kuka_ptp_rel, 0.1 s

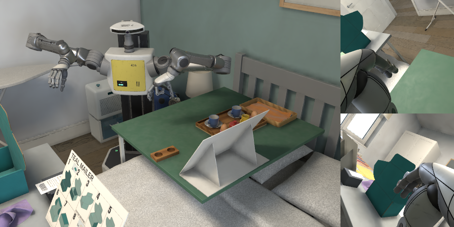R joints 144 109 -117 144 -128 61 -102, 497 -303 262, 58 -1 -81, 81 -2 58, 69, tips 12 8 134, 25 94 136, 7 93 135, -11 94 131. L joints 61 87 -28 128 122 -73 -12, 480 256 215, -1 1 -100, -30 96 1, 104, tips 9 10 133, 26 -113 135, 7 -113 135, -11 -43 71. Torso joints 554. Base. Camera 2108 469 978, -88 -9 -47, -10 100 -1

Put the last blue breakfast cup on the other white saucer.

L: PTP_REL {A1 2.34, A2 -2.06, A3 -1.75, A4 1.55, A5 -4.18, A6 0.28, A7 6.68}
